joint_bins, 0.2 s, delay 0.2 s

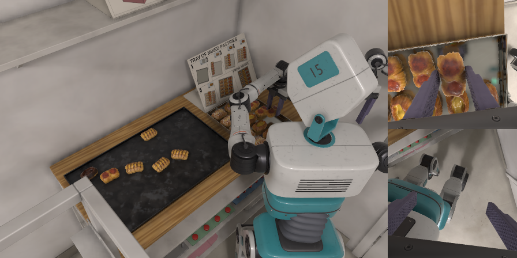R joints 148 52 -103 120 -32 97 -118, 240 -171 314, -14 13 -98, 15 -98 -15, 128. L joints 85 0 -76 51 -103 97 1, 563 2 71, 0 0 -100, -76 -65 0, 47. Torso joints 315. Base. Camera -651 423 1183, 70 -1 -72, -1 -100 0

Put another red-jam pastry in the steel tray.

128 128 128 128 128 128 128 255 127 129 128 130 128 128 129 92 128 128 128 128
